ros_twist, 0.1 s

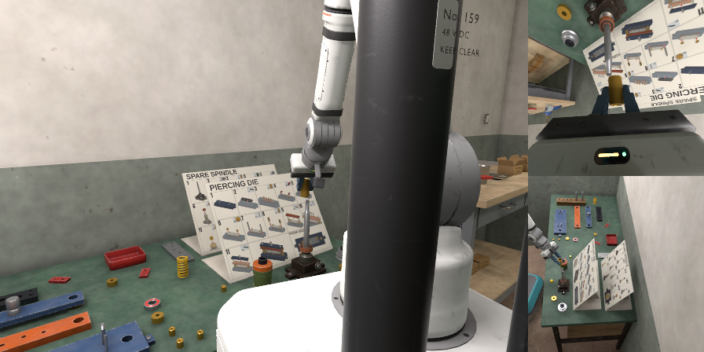R 567 -135 273, 68 -17 -71, 25 97 1, 24. Base. Camera -225 290 462, 92 -35 -18, -35 -94 0

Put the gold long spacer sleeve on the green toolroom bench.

twist: {linear: {x: -0.132, y: 0.163, z: -0.074}, angular: {x: -0.01, y: 0.00, z: 0.26}}
gripper: {position: 0.000}
cmd_vel: {linear: {x: 0.000, y: 0.000}, angular: {z: 0.00}}
